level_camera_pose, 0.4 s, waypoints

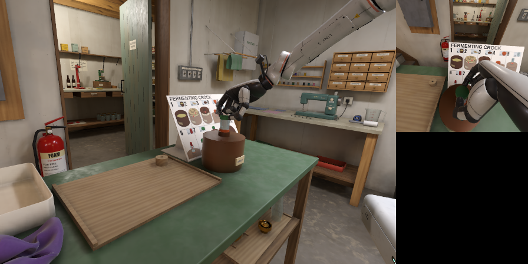R 112 148 797, -43 85 -29, -55 0 84, 22, tips 24 37 155, 24 97 156, 9 64 90, -14 60 80, -31 59 72. Camera 341, 1 25 97, 100 -5 0
R528537449457585471445500584022t500500500i500500500m500500500r500500500l500500500

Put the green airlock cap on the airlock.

R528539449457585472445500584007t500508498i501492498m500500499r500501499l501500500
